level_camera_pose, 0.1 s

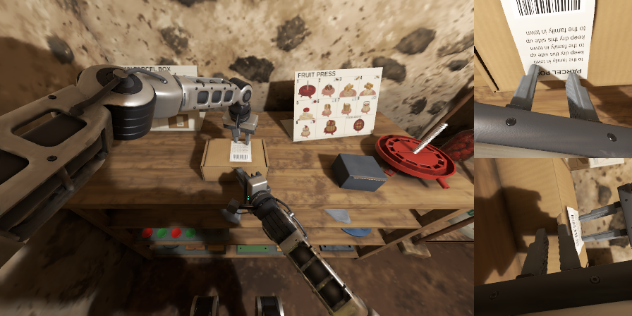R 10 411 334, -41 21 89, 0 -97 24, 14. L 19 384 481, 7 98 19, -93 0 35, 35. Base. Head 0 45. Camera 1281, 0 71 71, 100 0 0
R503603333459521589500403524014 L505596370507598519407500535035 B500500500 E500500

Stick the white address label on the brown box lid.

R502604334459522589500403524014 L504597367507598519407500536035
